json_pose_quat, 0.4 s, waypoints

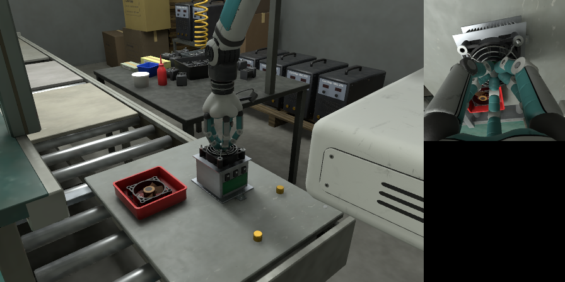R 633 -140 140, 0 0 -100, -37 93 0, 12, tips 0 -14 147, 13 -4 145, 9 11 147, -9 12 147, -14 -5 147. Base. Camera 28 452 566, 66 -60 -44, -68 -73 -1
{"arm": {"position": [0.633, -0.140, 0.140], "rotation": [0.002, 0.187, -0.982, 0.000], "gripper": 0.012, "thumb": [0.000, -0.014, 0.147], "index": [0.013, -0.004, 0.145], "middle": [0.009, 0.011, 0.147], "ring": [-0.009, 0.012, 0.147], "little": [-0.014, -0.005, 0.147]}, "base": [0.000, 0.000, 0.000]}

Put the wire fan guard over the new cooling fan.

{"arm": {"position": [0.632, -0.139, 0.140], "rotation": [0.002, 0.191, -0.982, 0.001], "gripper": 0.004, "thumb": [0.000, -0.013, 0.146], "index": [0.012, -0.004, 0.145], "middle": [0.007, 0.010, 0.146], "ring": [-0.008, 0.010, 0.146], "little": [-0.013, -0.004, 0.146]}}
